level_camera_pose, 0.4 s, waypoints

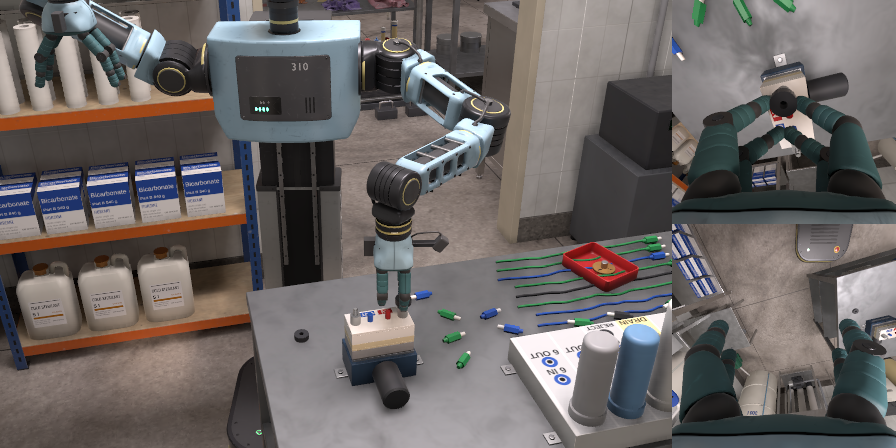R -458 418 1254, 0 100 0, 100 0 -3, 112, tips 19 -66 131, 19 66 131, -19 66 131, -19 -66 131. L 83 760 1048, 1 100 0, -3 0 -100, 20, tips 18 17 130, 19 -19 131, -19 -5 127, -19 6 127. Base. Camera 908, -1 50 87, 100 2 0
R386605563500600500600500497112t500500500i500500500m500500500r500500500 L521690512501600500497500400020t500500500i500500500m500500500r500500500 B500500500

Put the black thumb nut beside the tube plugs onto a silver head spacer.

L523690516500600500411500454006t500485494i500523490m500510495r500489495
